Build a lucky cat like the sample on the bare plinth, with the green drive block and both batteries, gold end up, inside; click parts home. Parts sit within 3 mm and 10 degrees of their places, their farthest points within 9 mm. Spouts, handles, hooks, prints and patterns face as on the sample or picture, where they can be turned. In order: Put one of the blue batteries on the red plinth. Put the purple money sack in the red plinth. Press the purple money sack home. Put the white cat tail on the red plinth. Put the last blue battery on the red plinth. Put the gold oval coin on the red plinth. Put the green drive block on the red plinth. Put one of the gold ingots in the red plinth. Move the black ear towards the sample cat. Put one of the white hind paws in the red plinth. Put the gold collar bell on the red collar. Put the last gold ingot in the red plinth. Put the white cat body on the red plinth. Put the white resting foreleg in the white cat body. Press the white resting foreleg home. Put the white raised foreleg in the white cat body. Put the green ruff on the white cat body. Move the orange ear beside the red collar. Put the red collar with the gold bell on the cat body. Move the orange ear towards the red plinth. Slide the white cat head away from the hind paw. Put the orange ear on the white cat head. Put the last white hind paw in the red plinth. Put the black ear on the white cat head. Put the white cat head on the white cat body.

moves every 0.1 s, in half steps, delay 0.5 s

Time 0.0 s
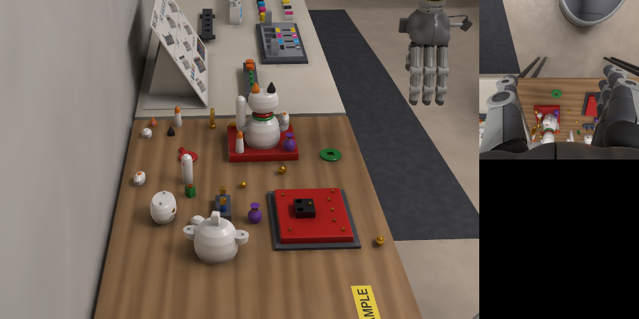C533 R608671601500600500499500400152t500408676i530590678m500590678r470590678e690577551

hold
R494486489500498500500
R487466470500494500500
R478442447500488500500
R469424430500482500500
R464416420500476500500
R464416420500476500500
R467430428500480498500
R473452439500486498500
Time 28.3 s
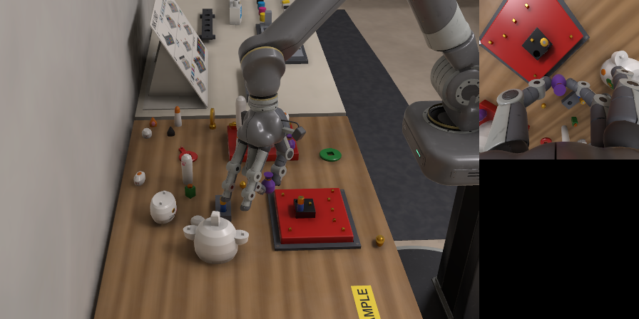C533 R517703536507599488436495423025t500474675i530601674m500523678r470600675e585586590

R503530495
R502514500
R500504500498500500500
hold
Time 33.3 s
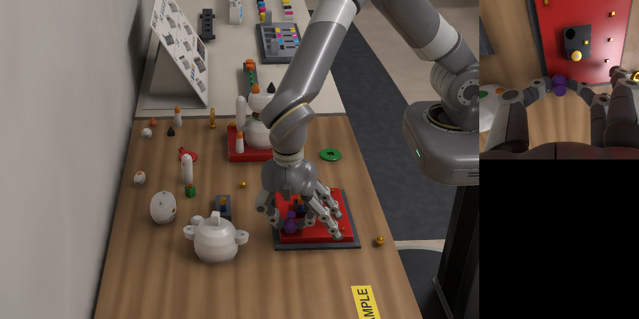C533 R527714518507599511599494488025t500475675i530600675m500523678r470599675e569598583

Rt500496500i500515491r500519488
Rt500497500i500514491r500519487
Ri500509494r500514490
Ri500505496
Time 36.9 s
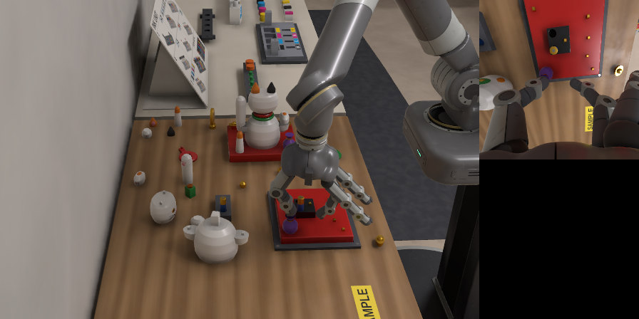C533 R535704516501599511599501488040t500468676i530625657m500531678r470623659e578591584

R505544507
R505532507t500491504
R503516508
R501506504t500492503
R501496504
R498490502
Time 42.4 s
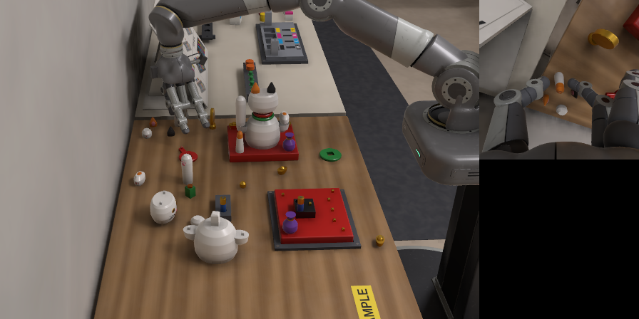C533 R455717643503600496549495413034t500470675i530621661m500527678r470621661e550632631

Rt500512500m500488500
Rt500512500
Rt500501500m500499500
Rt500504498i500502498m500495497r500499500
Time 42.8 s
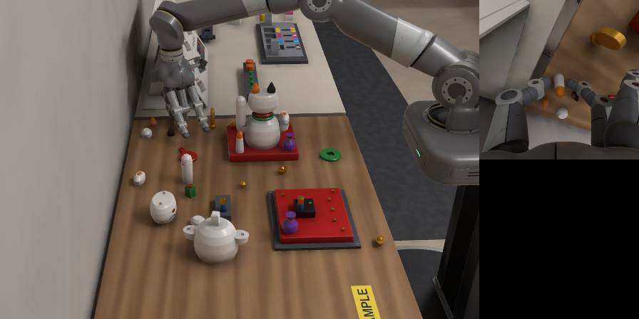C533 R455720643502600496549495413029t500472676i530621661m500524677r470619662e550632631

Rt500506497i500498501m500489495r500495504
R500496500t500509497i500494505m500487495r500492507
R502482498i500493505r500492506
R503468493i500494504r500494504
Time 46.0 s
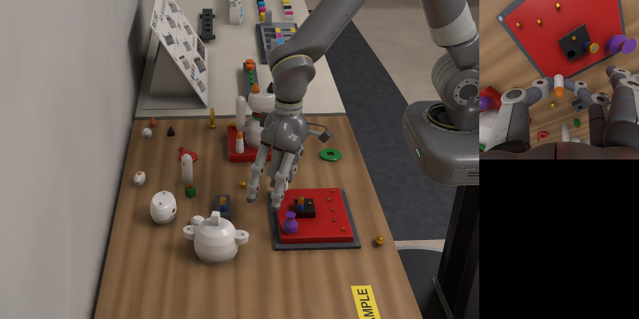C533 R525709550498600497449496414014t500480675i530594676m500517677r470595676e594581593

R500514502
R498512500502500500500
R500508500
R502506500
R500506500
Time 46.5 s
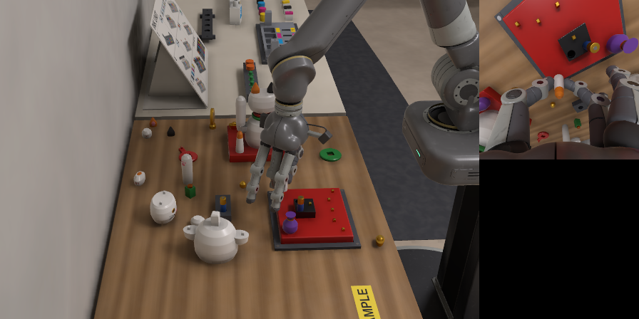C533 R525710550497600497449496414014t500480675i530594676m500517677r470595676e594581593

R500504500
R500504500
R500504500
hold
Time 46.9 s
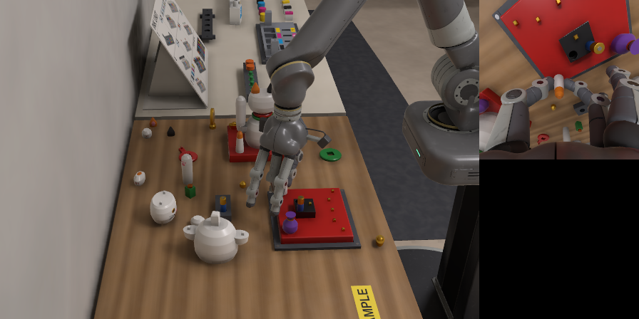C533 R525712550498600498449497414014t500480675i530594676m500517677r470595676e592582592

hold
R500504500500516500500
R500504500500532500500
R500502500500536500500
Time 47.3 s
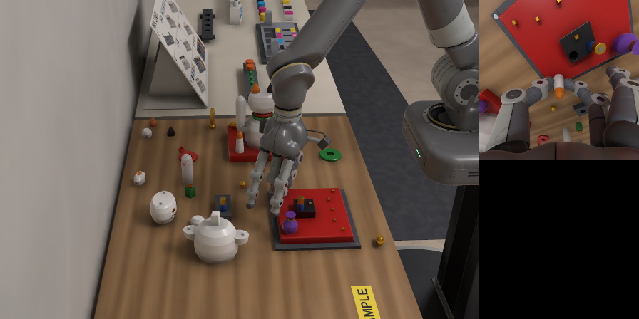C533 R525713550498600498449497414014t500480675i530594676m500517677r470595676e591582592

R500502500500538500500
R500504500500538500500
R500502500500538500500
R500500500500538500500
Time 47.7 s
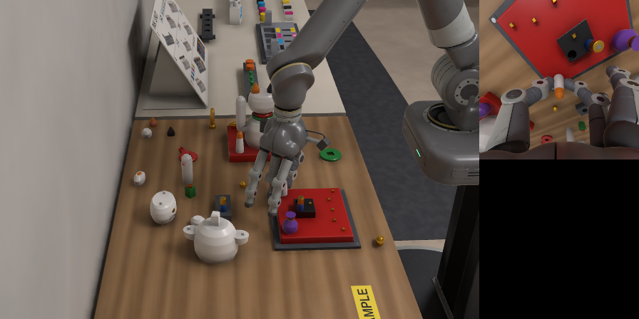C533 R525713550498600498442497419014t500480675i530594676m500517677r470595676e591582592

R500500502500538500500
R500500500500538500500
R500500500500538500500
R500500500500536500500
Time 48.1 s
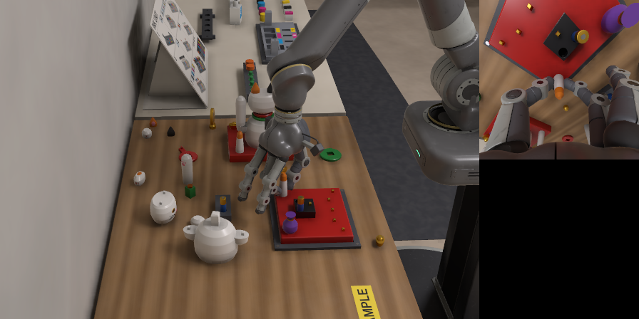C533 R525714550498600499421498439014t500480675i530594676m500517677r470595676e592582590

R500500500500536500500
R500500500500538500500
R502500500500538500500
R502500498500538500500t500508497m500490497
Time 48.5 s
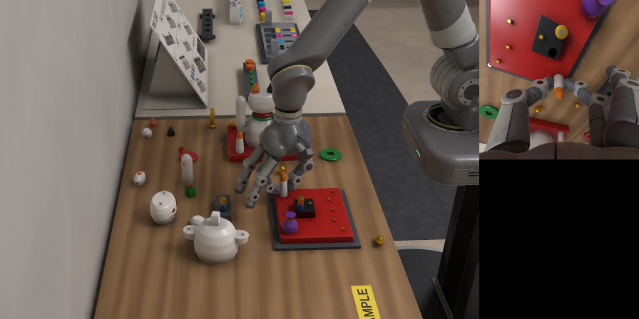C533 R525714550498600500406498465014t500480675i530594676m500517677r470595676e593582589

R501500496500538500500
R499500496500536500500
R500502498500536500500
R500502500500538500500
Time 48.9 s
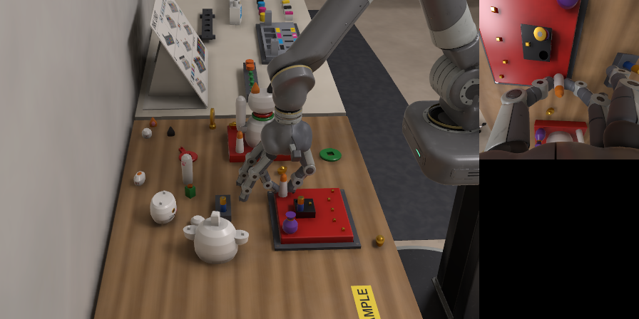C533 R525714550498600500400498493014t500480676i530594676m500517677r470595676e593582587

R500500500500534500500
R500502502500506500500
R500502502500476500500
R500502502500464500500
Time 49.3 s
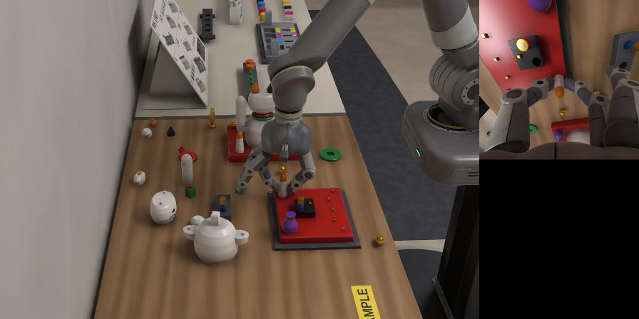C533 R525714550498600501402498521014t500480675i530594676m500517677r470595676e594582585

R500502502500466500500
R500500500500480500500
hold
hold
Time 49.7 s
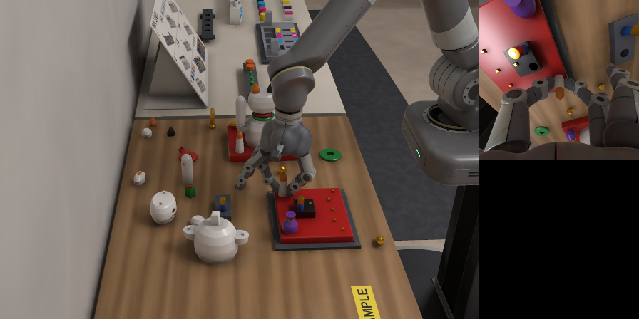C533 R525714550498600501406498533014t500480675i530594676m500518678r470595676e594582584

R500508502500500500500t500510496i500502499m500485494r500502499
R500516502t500518492i500505498m500473487r500504498
R500520502t500524489i500503499m500464481r500503498
R500524502i500501500r500501500
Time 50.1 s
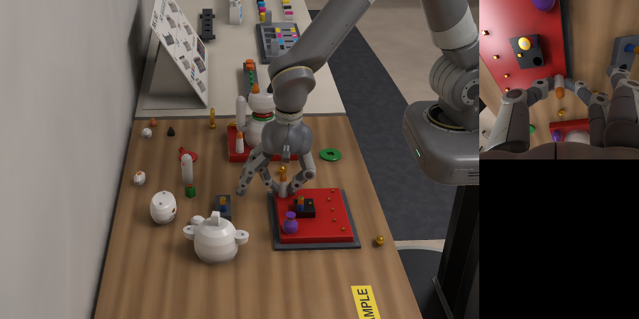C533 R525714550498600501401498514014t500480675i530594676m500518678r470595676e594582585

Ri500498501m500464481r500498501
Ri500497501
hold
hold
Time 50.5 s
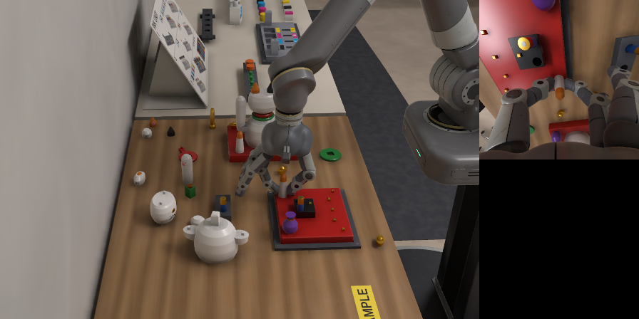C533 R525715550497600501401497514012t500481674i530597675m500517677r470597675e593582585

R498508502t500512495m500481492
R498498502t500499500i500501500m500499500r500501500
R500496502t500499500m500501500
R500494502t500498500m500502500
R500480502t500497500m500503500
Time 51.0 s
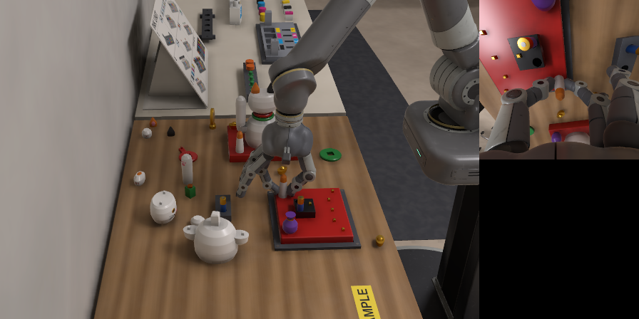C533 R525715550497600501401497514012t500482674i530595676m500517676r470596676e593582585

R500460500m500503500r500499500
R500438500
R495424497500502500500t500497500i500513493m500503500r500513493
R478436491500510500500t500497501i500517490m500503501r500517491
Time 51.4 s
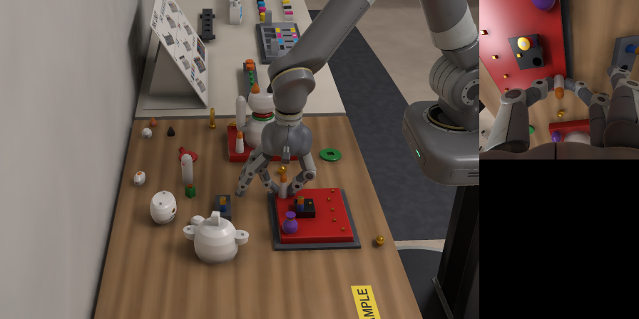C533 R525714550498600501401498514016t500479675i530596676m500519677r470597676e593582585

R455460484500520500500t500497501i500522486r500520488
R423488473500538500500i500516489m500502501r500514490
R400506464500554500500t500498500i500512491r500511492e415542472
R391516460500560502500i500507494m500501500r500508493
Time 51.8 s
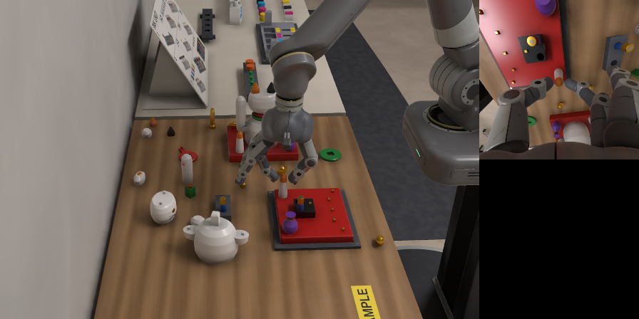C533 R525706550497600501401497514021t500477675i530596676m500521677r470596676e598580587

R396520465500558502500t500499500r500505495
R423528473500544502500r500503497
R449536481501528504500r500505496
R474530490501514504500i500501499r500505496
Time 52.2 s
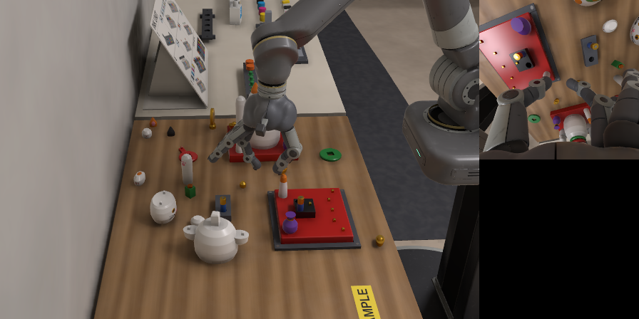C533 R512696546497600501407497536027t500474676i530619662m500524678r470617663e595581585

R491520497r500504496
R500510502
hold
R500500500r500504496
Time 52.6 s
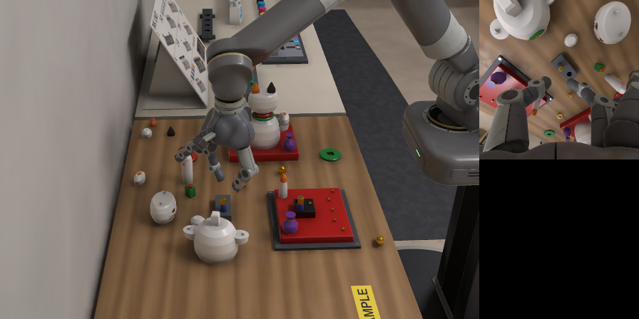C533 R492702539498600503427497568029t500473676i530624658m500525678r470620661e577593577

hold
hold
hold
R502520500r500503497
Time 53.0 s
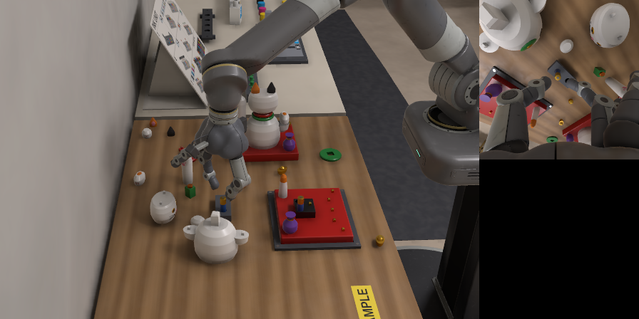C533 R490706538497600503430495571029t500473676i530625657m500525678r470622660e573596575

R502540500
R500540500
R500526500
R502512500r500503497
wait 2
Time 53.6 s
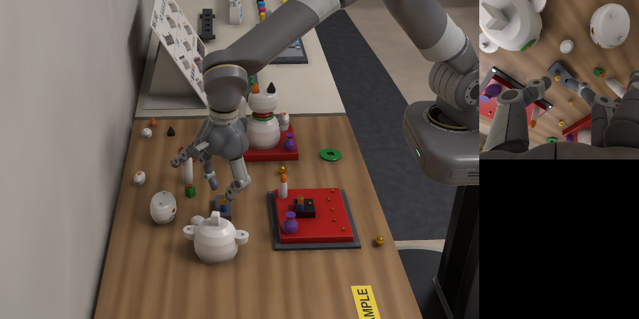C533 R490707538497600503430495571029t500473676i530625657m500525678r470622660e573596575

Rr500503497
Rt500504500m500496500r500505496
Rm500495500
Rt500504500m500495500
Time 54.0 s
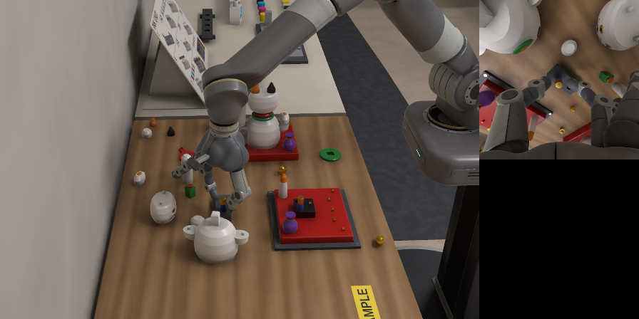C533 R490714538497600503430495571029t500473676i530625657m500525678r470621660e571598574

Rt500504500m500495500
Rt500504500m500495500
Rt500504500m500495500
Rt500504500m500495500
Rt500504500m500495500
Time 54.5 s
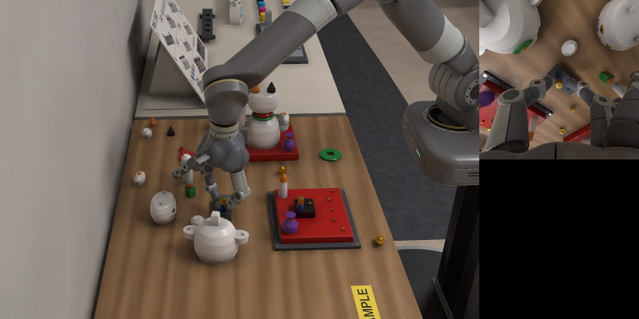C533 R490714538497600503430495571023t500476676i530625657m500522678r470622660e571598574

Rt500499500m500499499
Rt500504498i500497502m500491496r500500499
Rt500510496i500493506m500484492r500497503
Rt500514494i500493506m500479490r500493506
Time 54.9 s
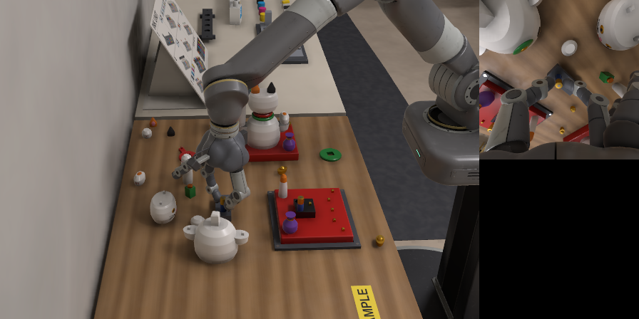C533 R490714538497600503430495571013t500480676i530625657m500516678r470623659e571598574

R500498500i500492506r500492506
R500482500i500492506m500481492r500491506
R500464502i500492506r500493505
R508450501500498500500i500492505r500492505
R522444501500492500500i500492505r500492505
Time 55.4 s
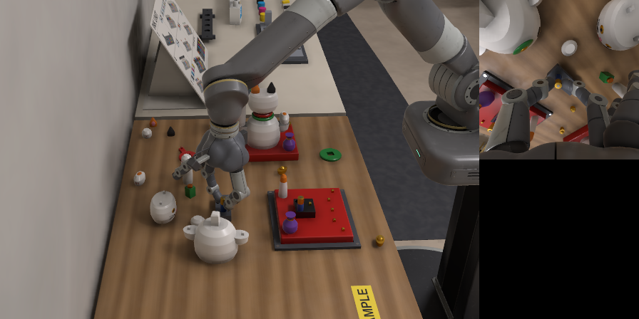C533 R490714538497600503430495571010t500481675i530622659m500514677r470620661e571598574

R555450500500472500500i500492505
R585462501500454500500i500492505r500494503
R606472503500442500500i500492504r500495502
R614480503500436498500i500493503r500496502
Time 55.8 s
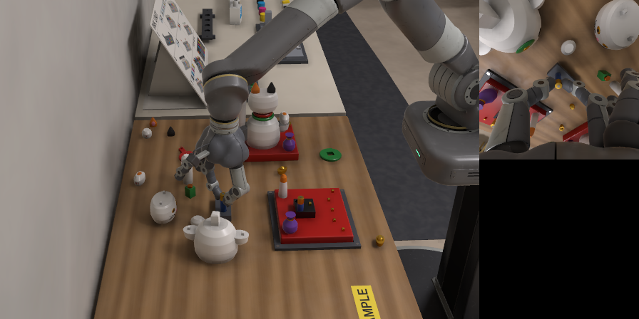C533 R490711538497600503430495571008t500482675i530614665m500513677r470611668e573597574

R612486504502438498500i500495502r500495502
R602494503502444498500i500496502r500495502
R579510500502460498500
R553522500500478498500
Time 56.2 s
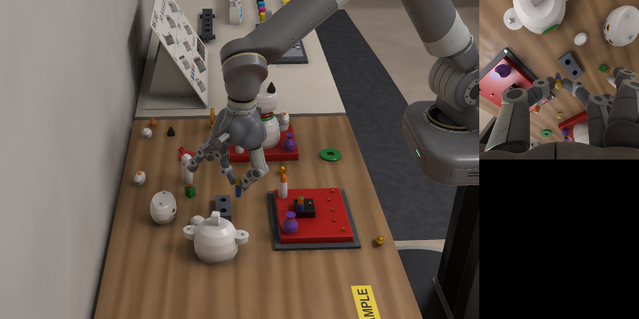C533 R499700538496600502420495559008t500482675i530605671m500513677r470604672e584588579

R524524500500490498500
R506518501
hold
R500502500
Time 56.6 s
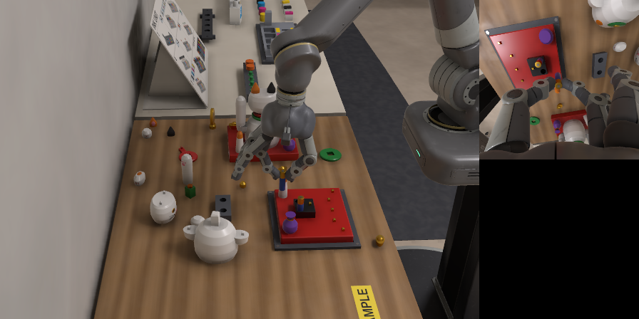C533 R526696538494600500401494512008t500482675i530596675m500513677r470597675e602579585

hold
R500500500
hold
hold
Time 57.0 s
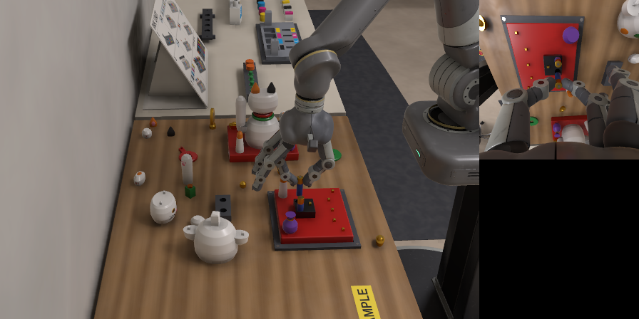C533 R533701539495600500400495501008t500482675i530594677m500513677r470595676e604578586

hold
R500504500
R500510500
R500512500
R500510500
R500510500500500502500
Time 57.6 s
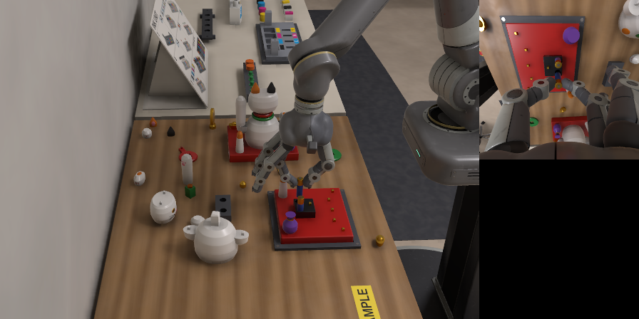C533 R533701538495600500400495501008t500482675i530594677m500513677r470595676e604578586

R500510500
R500508500
R500508500
R500508500
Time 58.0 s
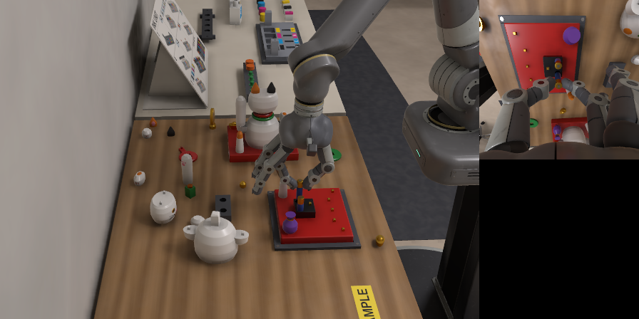C533 R533703538495600500400495501008t500482675i530594677m500513677r470595676e603578585

R500508500
R498508500
R498508500
R500510500
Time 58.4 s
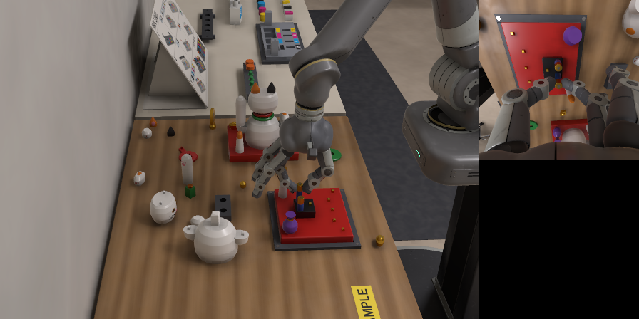C533 R533705538494600500400494501008t500482675i530594677m500513677r470595676e602578585

hold
hold
R500500500
hold
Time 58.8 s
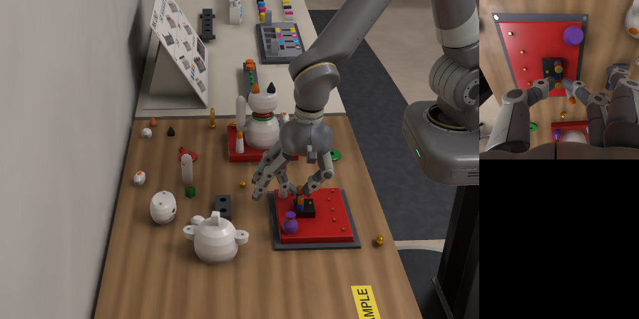C533 R533707538494600500400494501008t500482675i530594677m500513677r470595676e601579584

hold
Rt500506498m500490496
Rt500499500m500499500
Rt500498500m500501500
Rt500497500m500503500
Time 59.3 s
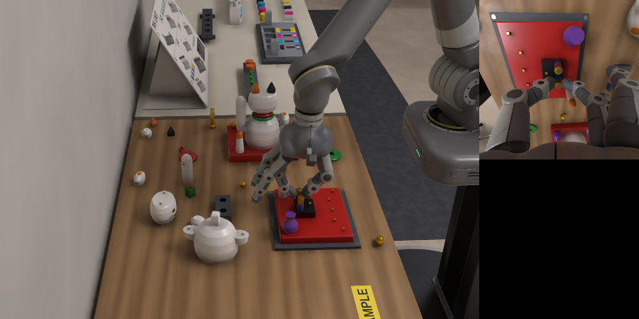C533 R533708538494600500400494501008t500482675i530594677m500513677r470595676e600579584

Rt500497500m500504500
Rt500497500
Ri500507497m500504500r500507497
Ri500517491m500504500r500518490
Ri500520488r500520488
Ri500520487r500518488
Rt500499501i500515489r500513490
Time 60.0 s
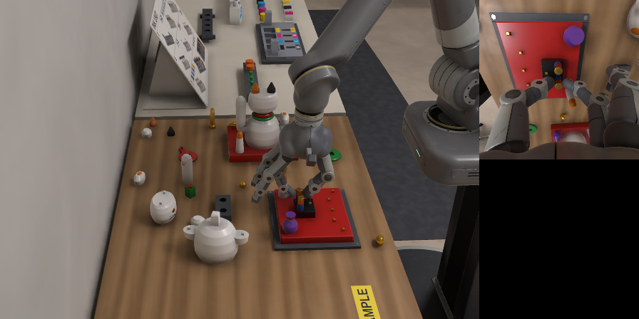C533 R533708538494600500400494501016t500478675i530594677m500517678r470595676e600579584

Ri500510492r500510493
R500490502i500505496r500506495
R500472502i500504496r500504497
R496456503
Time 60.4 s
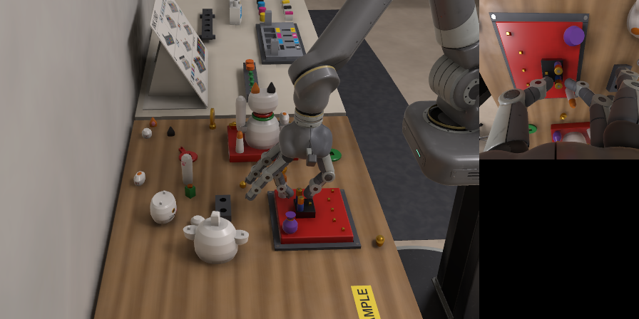C533 R533708538494600500400494501021t500477675i530608670m500521678r470609669e600579584

R489448506i500502498
R469452521500498498500
R439464539500494498500
R415480555500490500500
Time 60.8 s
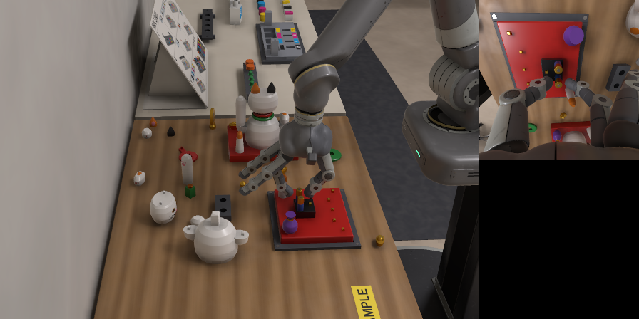C533 R533707538494600500400494501023t500476676i530622659m500522678r470623658e601579584

R404492565500486500500
R403496571500482500500
R406496577500482500500
R411496582500482500500
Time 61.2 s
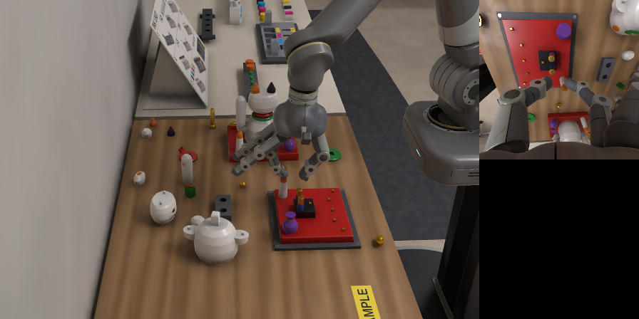C533 R528696542495600500400495500023t500476676i530625657m500522678r470625657e605577587

R418496589500482502500
R425498596500482502500e457522539
R434496601500482502500
R443496608500482502500
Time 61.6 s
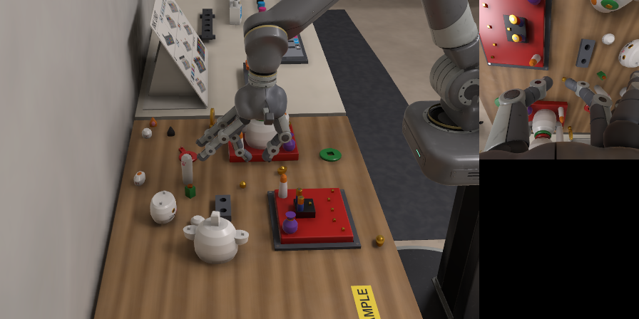C533 R507694556495600499401495488023t500476676i530625657m500522678r470625657e594581589

R456496610500482500500
R466496614500482500500
R477496619502482502500
R489496619502482502500
